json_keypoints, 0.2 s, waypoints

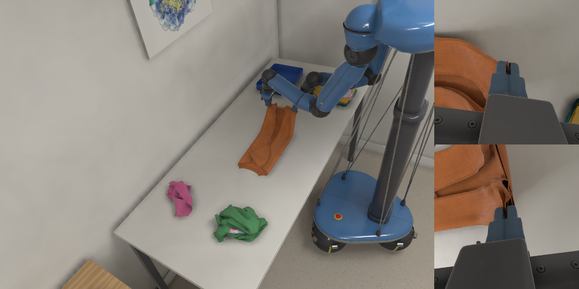R 414 41 943, 42 6 -90, -1 -100 -7, 4. L 568 46 941, 17 -20 -96, -1 -98 20, 4. Base. Camera -171 1377 2086, 49 -55 -68, -83 -54 -16
{"right": {"points": [362.8, 33.8, 1051.3, 413.7, 52.9, 943.7, 413.5, 29.2, 942.0]}, "left": {"points": [547.3, 70.1, 1056.5, 568.1, 34.1, 943.2, 568.2, 57.5, 938.3]}, "base": [0.0, 0.0, 0.000]}

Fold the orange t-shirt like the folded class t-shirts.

{"right": {"points": [359.7, 47.5, 1065.2, 412.2, 64.9, 958.2, 412.0, 44.9, 956.8]}, "left": {"points": [546.0, 89.5, 1070.9, 566.7, 50.5, 958.8, 566.8, 69.9, 953.9]}, "base": [0.0, 0.0, -0.001]}
